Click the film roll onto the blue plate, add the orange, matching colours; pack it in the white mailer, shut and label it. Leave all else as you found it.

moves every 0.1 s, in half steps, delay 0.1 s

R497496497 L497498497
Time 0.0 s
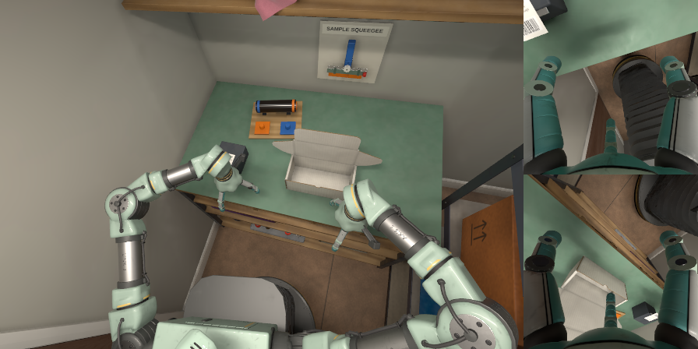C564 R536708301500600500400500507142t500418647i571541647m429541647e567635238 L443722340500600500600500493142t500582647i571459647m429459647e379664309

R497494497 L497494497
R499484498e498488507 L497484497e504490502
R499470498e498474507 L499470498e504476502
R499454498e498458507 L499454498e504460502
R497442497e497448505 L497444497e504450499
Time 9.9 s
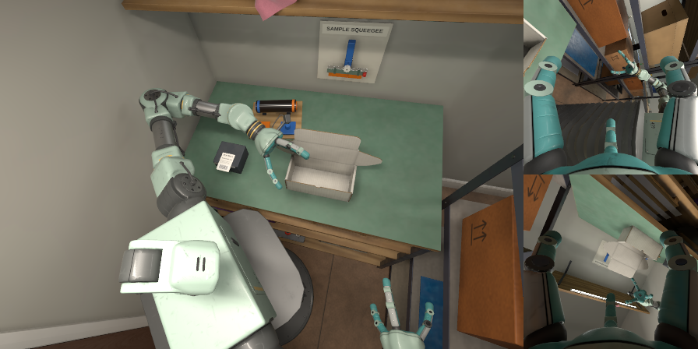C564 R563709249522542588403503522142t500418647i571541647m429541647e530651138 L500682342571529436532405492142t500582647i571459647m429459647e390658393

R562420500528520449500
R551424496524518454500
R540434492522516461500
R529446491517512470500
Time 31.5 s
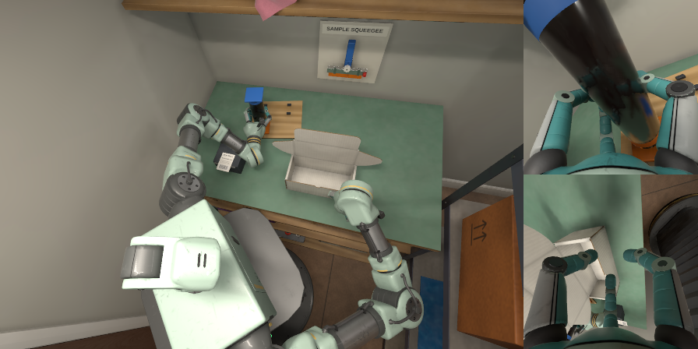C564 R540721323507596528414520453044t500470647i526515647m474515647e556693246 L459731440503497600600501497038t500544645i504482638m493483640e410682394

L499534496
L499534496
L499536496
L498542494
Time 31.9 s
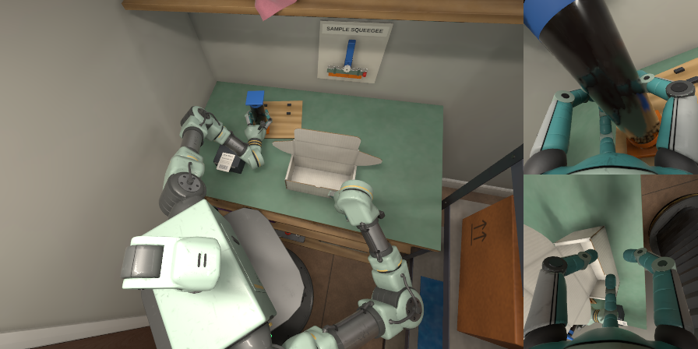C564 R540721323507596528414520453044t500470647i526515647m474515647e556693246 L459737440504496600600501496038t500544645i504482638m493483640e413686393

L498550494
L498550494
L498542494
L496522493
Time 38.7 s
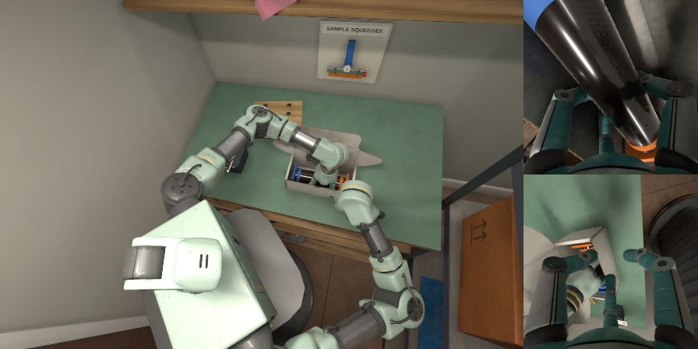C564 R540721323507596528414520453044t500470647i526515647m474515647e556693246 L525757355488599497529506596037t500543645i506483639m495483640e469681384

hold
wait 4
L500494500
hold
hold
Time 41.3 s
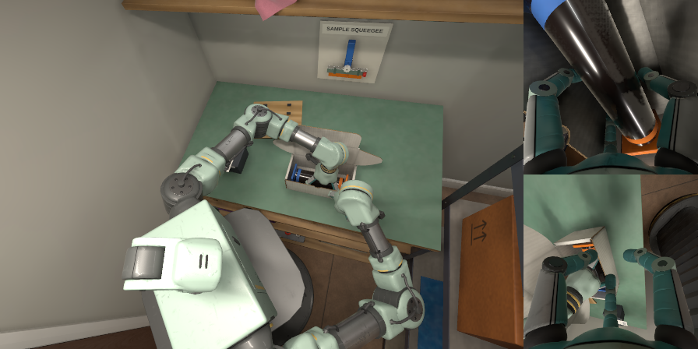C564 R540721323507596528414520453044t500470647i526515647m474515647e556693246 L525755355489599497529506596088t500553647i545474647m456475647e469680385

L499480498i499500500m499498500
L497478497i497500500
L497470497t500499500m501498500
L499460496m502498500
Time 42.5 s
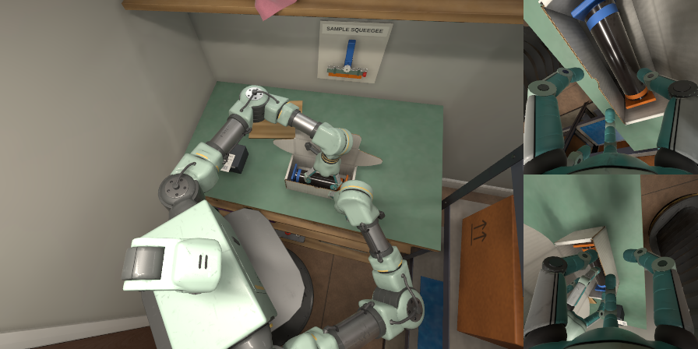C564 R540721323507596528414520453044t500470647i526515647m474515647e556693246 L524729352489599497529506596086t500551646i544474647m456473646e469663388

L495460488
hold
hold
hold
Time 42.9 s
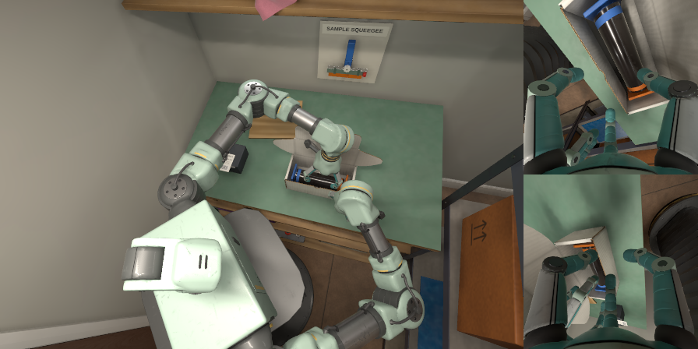C564 R540721323507596528414520453044t500470647i526515647m474515647e556693246 L523723350489599497529506596086t500551646i544474647m456474647e470658389

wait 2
B500500501
B500498507
B499494517
B498489530
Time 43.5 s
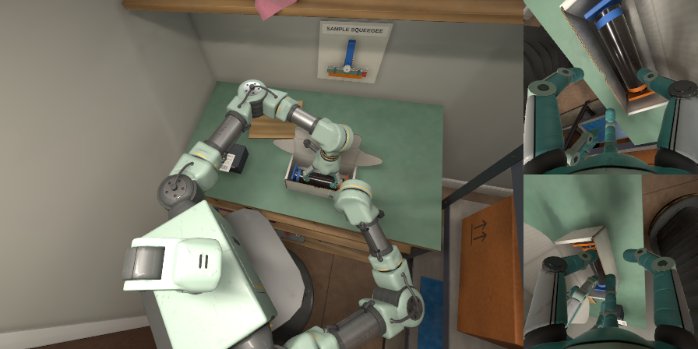C564 R539721324507596528415520452044t500470647i526515647m474515647e556693246 L522723351489599497528506596086t500551646i544474647m456474647e469658389

B497484542
B496480553
B495477562
B495474570
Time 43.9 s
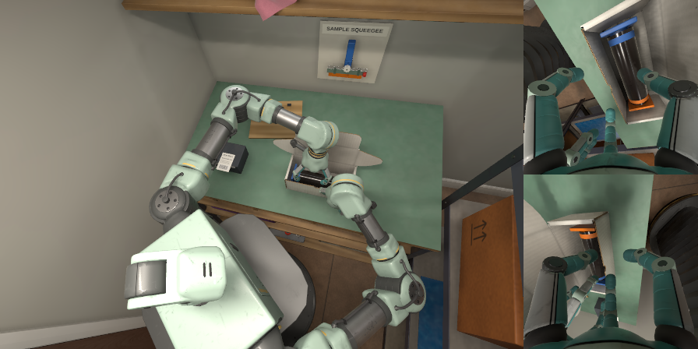C564 R532721329503596529422520441044t500470647i526515647m474515647e559693253 L512723353489599496515506599086t500551646i544474647m456474647e456658385

B495472575
B495471578
B496471579
B496471578
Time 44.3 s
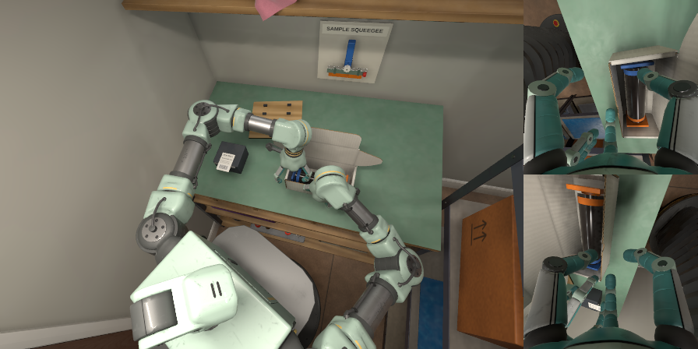C564 R517721336496596529439520423044t500470647i526515647m474515647e561693271 L491723355491599493490506599086t500551646i544474647m456474647e427658370

B495472575
B495474570
B496477562
B497481553
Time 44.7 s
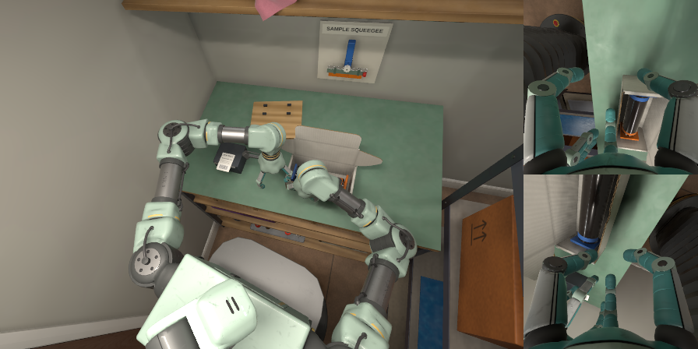C564 R505721339491596527454520413044t500470647i526515647m474515647e561693282 L476723352492599491471506596086t500551646i544474647m456474647e412658357

B497485542
B498489530
B499493517
hold
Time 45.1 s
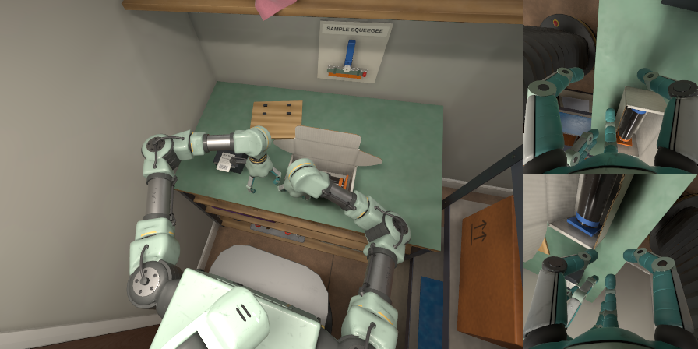C564 R497721340488596526464520409044t500470647i526515647m474515647e559693290 L467723350493599491461506592086t500551646i544474647m456474647e402658346

hold
hold
hold
hold
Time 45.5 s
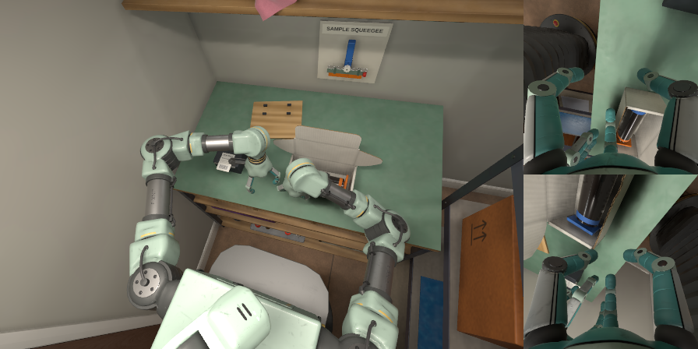C564 R497721340488596526465520409044t500470647i526515647m474515647e559693291 L467724350493599490460506592086t500551646i544474647m456474647e401658345

hold
R525490502 L499480498502506496500t500493500i495503499m506504500
R552484506 L500464503505512493500t500488500i490506499m510506500
R586476512 L503454513507520489500t500488500i490506500m510506500
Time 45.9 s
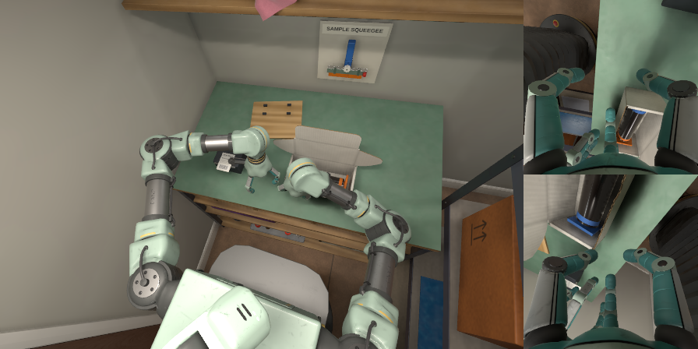C564 R499720340488596526465520409044t500470647i526515647m474515647e559693291 L466722350494599491462506592080t500547646i542476647m458476647e401657345

R606472516500498500500e557490468 L509454521508528485500t500488500i490506500m510506500
R622468521e562488465 L514458533512532483500t500489500i490506500m510506500
R626468523e556486467 L518464540513534481500t500496499i495503499m505503499
R626470523e551486468 L521470545514536483500t500485495i480511493m520512492
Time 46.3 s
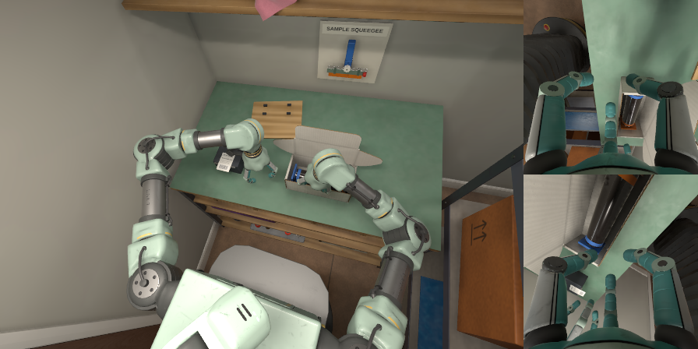C564 R517716344487596526465520408044t500470647i526515647m474515647e569690286 L468715355502600497478503598052t500532646i530483646m471483647e398655344

R624470524e544486471 L524474548514536483500t500499500i498501500m502501500
R624472524500498500500e536488475 L525476552517536483500t500487496i484509494m516509494
R625474526 L526480556517534483500t500505503i506497504m494496504
R625476526 L530486564518534485500i505497502
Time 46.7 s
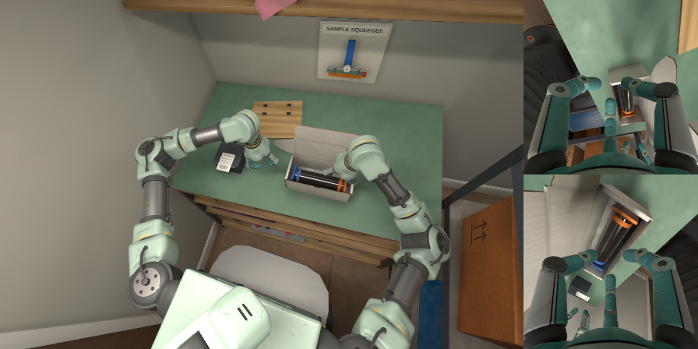C564 R539711348487596526466520408044t500470647i526515647m474515647e578687280 L473711364512599504500496600027t500523644i518489643m482490643e397658344

R624480530 L532490573520534486500
R621488533 L534498581518532487500i504498501
R615498535502500499500 L533504584517526489500
R592510533 L527510574512518493500m499500500
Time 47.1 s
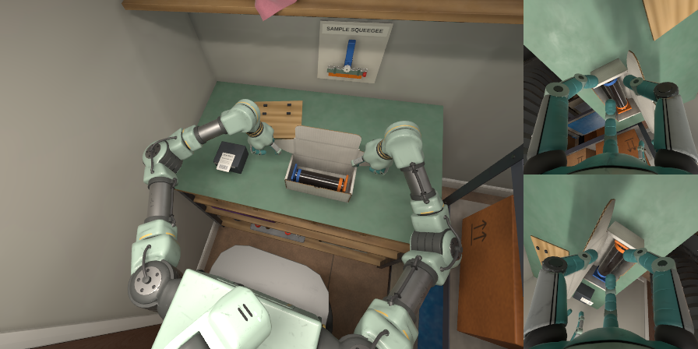C564 R561709354486596525466520408044t500470647i526515647m474515647e583684278 L479709377522597511519485597043t500530647i526485646m475485647e400663344

R564518530e475506520 L519512557509510495500
R534514519 L510506531
R511506507 L503502513502502499500
hold
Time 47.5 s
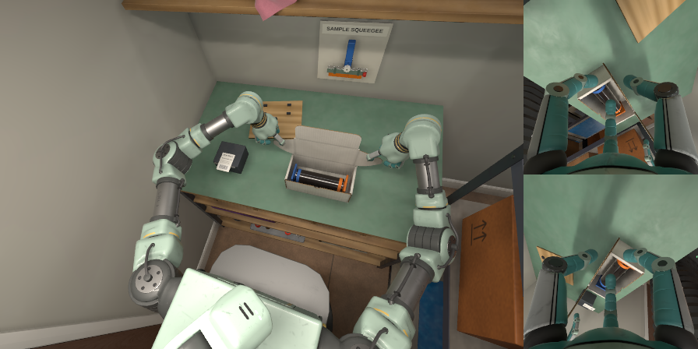C564 R572711360486596526467520408044t500470647i526515647m474515647e581684280 L482712387525596514525480595044t500530647i526485646m474485647e406667345

hold
hold
R497508500500498500500t500505500i496498500m504498500 L503508497t500495500i497502500m504503500
R495520504i495498500m505497500 L504520499i496502500m505503500
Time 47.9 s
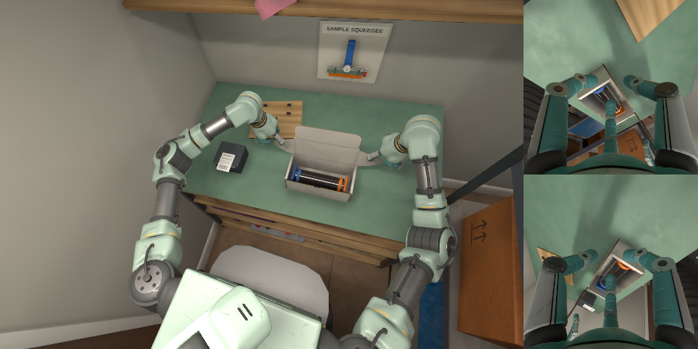C564 R572712359487596526467521408044t500470647i526515647m474515647e580685280 L482712387525596514525480595044t500530647i526485646m474485647e406667345

R494530505t500505500i495497500 L507530499t500494500i496502500m505503500
R493530504t500505500i495497500m505497500 L507530499t500494500i496502500m505503500
R493530501t500505500i495497500m505497500 L507530496t500495500i496502500m505503500
R493526501t500505500i495497500m505497500 L505526496t500494500i496502500m505503500
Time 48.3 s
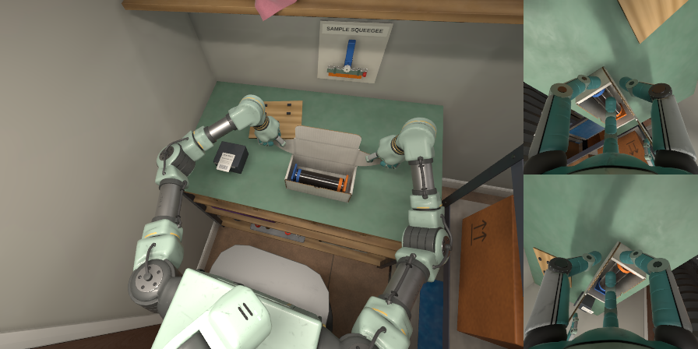C564 R571717361486596526467520408030t500477647i520511647m480511647e579687280 L483717388525596513525480595031t500522647i521488646m480489647e407670344

R494518499t500505500i495497500m505497500 L503516497t500494500i496502500m505503500
Rt500505500i495497500m505497500 Lt500495500i496502500m505503500
Rt500505500i495497500m505497500 L500500497t500494500i496502500m505503500
Rt500505500i495497500m505497500 Lt500494500i496503500m506503500
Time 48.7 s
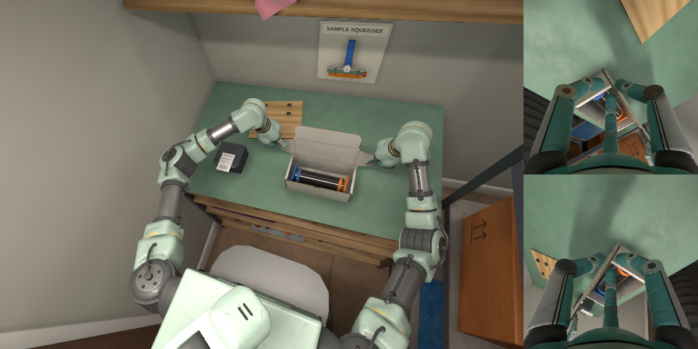C564 R571720361487596526467520408017t500483647i514508647m486508647e577689280 L484720388525596514525480595019t500516647i517490647m486492647e408672344

Rt500505500i495497500m505497500 Lt500494500i496503500m506503500
Rt500505500i495497500m505497500 Lt500494499i496503500m506503499
Rt500505500i494497500m506497500 Lt500500499i496502500m502501499
R499496496500502500500t500500499i494497499m506497499 L497498497500498500500i495503500
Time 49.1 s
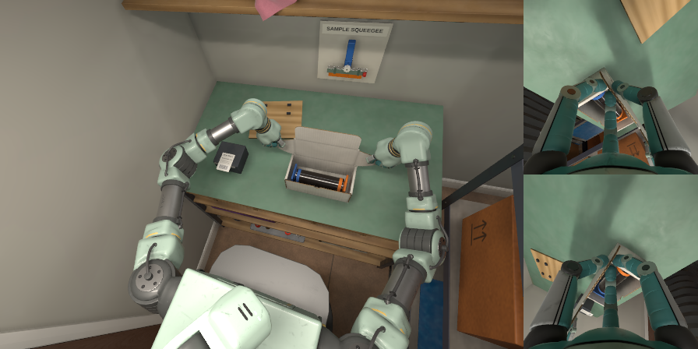C564 R571720361487596526467520408007t500488647i509506648m490505648e577689280 L484720387525596514525480595008t500510647i513493647m491494648e408672344

R498496494498508501500t500503498i496497497m504497497 L498498494498492501500i495503499
R494496489494516502500t500508496i492494494m508494494 L498496488494484502500i495503500
R492496484488526505500t500512494i488492491m513492491 L499494483488474502500i495503500
R489494481485534507500t500512494i487492491m513492491 L498496478484466503500i495503500
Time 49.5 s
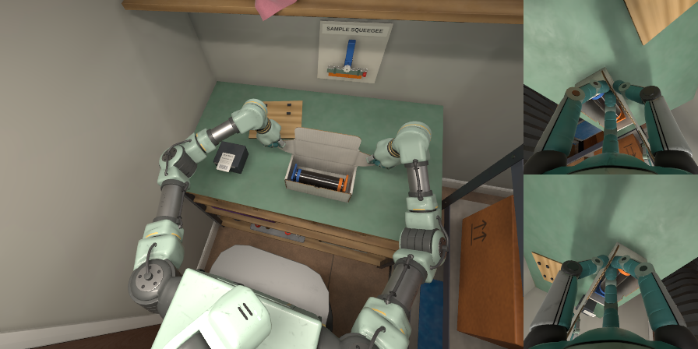C564 R570721360487596524462518409002t500489647i506504646m493505647e578689279 L484720387524596513519482596006t500513647i508495647m491494647e408672344

R488494479484540508500 L498496476483462501500t500496498i496502497m504503498
R485494479485542510500 L500496474483460501500t500492496i493504494m509506495
R482494478485542510500 L501496473482458500500t500488494i489507491m513508492
R481494480486542511500 L503494472480458498500i488507492m513508492
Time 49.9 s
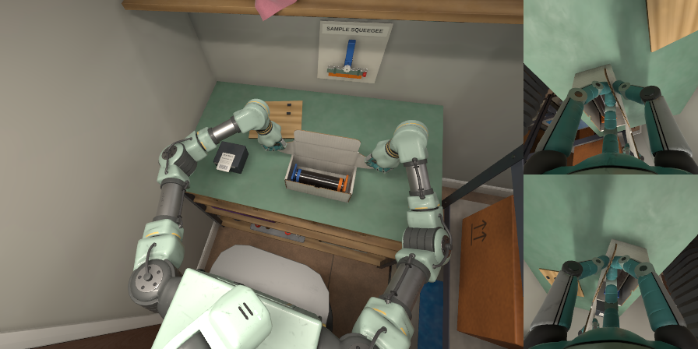C564 R569720357487598518441507420000t500489646i506503646m495505646e579687280 L484720383521597508497492600002t500512646i506497646m493495646e409669344

R479494481486542514500 L505494472481458495500
R478494482487540516500 L507494474481458495500i488506492
R476494484488540517500 L508494475482458494500
R474494485490542516500m512492492e498502501 L510494474482460494500
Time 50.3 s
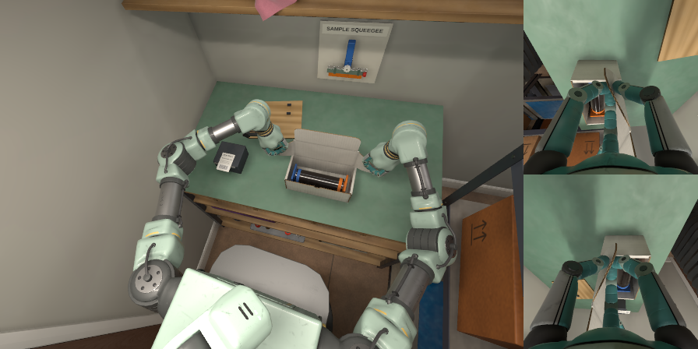C564 R566720354484598513422496437000t500490646i506503646m495504646e581685279 L485720379521598502471504596000t500511646i506497646m494496645e409668345

R476494486491542518500 L511496475482460491500
R474496488491542518500 L511496475484458490500
R475496489493542519500 L512496477484458490500
R474496490494542518500 L513498479484458487500
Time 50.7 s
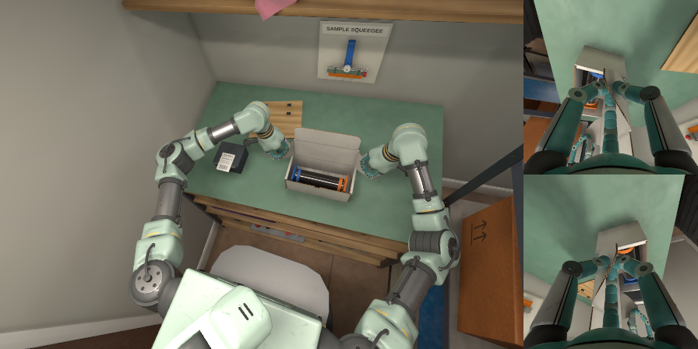C564 R562720352477597513410484459000t500490646i506504646m494504646e582686277 L487720375526597498448515584000t500511646i505497646m494496646e408667345

R474496493495540519500 L515498480486460486500
R474498493498540520500 L515498480486460486500
R473498496498540520500 L516498482487460485500
R473498496500542518500 L517498483487458485500
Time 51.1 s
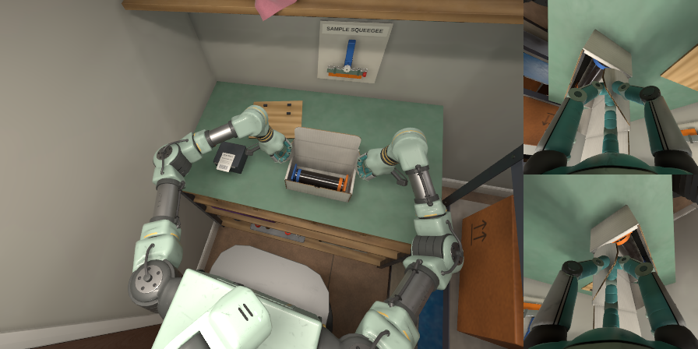C564 R557720351470594517405473483000t500490646i506504646m494505646e584687275 L490720372534594497431527567000t500511646i505496646m494496646e405669344

R473498499501542517500 L518498485491458486500
R473498499503544513500 L520500483495456488500
R473500499506544508500 L520502481501456492500
R472504495510542502500e495534478 L519504479508458494500
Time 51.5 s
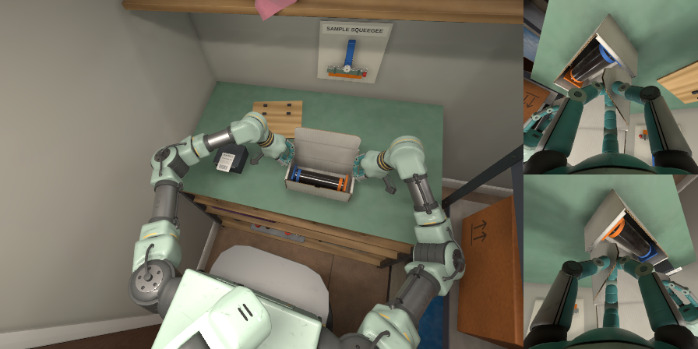C564 R553720351467591526407464508000t500490646i506505646m494505646e585690271 L493720369541591503418536546001t500510646i505496646m494495646e403670343

R473510489519536497500 L514512476519464492500
R476516484529528494500 L508518472527472488500
R481524477538516492500 L501526470535484486500
R485528473544508490500 L496530470540492485500
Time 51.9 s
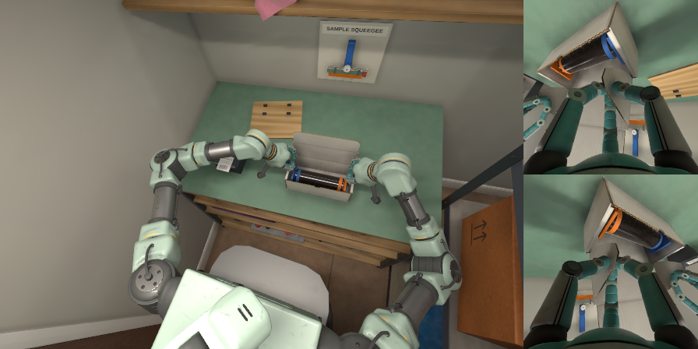C564 R549722350476587543410464523000t500490646i506505646m494505646e585697265 L496722366544587522412536532001t500510645i505496646m494495646e401672342

R490532475544502487500 L493534472543498486500
R491532476542500488500 L492534475541500487500
R493528482534500490500 L495530481535500489500
R497522487526500491500e475550448 L496524485526500491500
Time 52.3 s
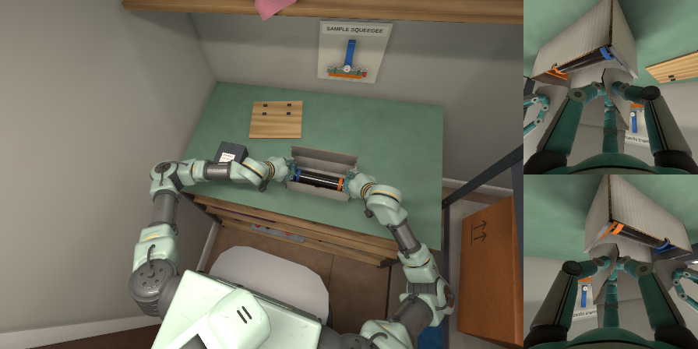C564 R547727346483575564408465516000t500490646i506505646m494505646e583710251 L495727362550575543414534539001t500510645i505496646m494495646e396683338

R498512494516500494500e481532471
Re489516486
L499502498503502500500
hold
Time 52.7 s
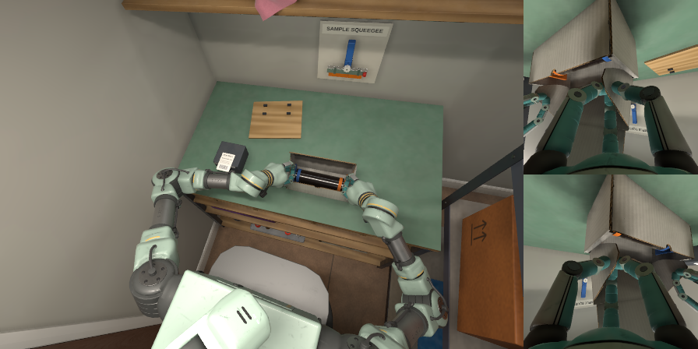C564 R547729345485569571407467513000t500491645i506505646m494505646e580717244 L495729361552569550415534542001t500510645i505495646m494495646e394689335

hold
L499502498500500500500t500491496m511508492
Lt500497497i496504495m505504495
Lt500508500i508497499m493497499
Lt500516501i517492501m484492501
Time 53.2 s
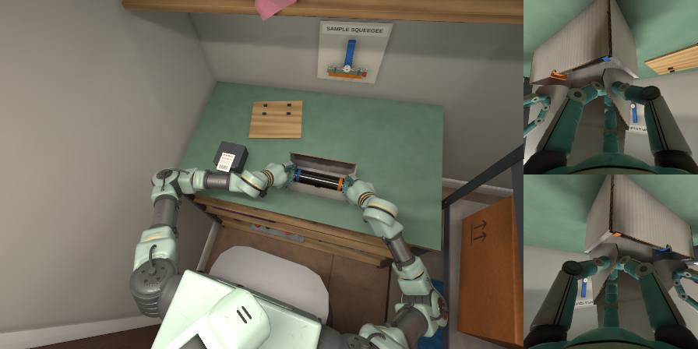C564 R547729345485569571407467513000t500491645i506505646m494505646e580717243 L495729361552569550416533542001t500510645i505495646m493495646e394689335

Lt500516502i519491502m484492502
Lt500513502i514493502
R499500498 Li506497501
Lt500501500m498499500
